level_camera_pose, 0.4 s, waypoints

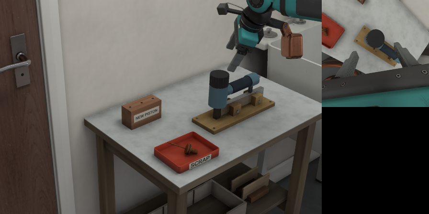R 208 618 1383, -29 90 32, 5 -32 95, 81. Camera 854, 1 49 87, 100 -1 0
R552655596471590532505468595081

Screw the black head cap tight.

R556649591455574549503446584081
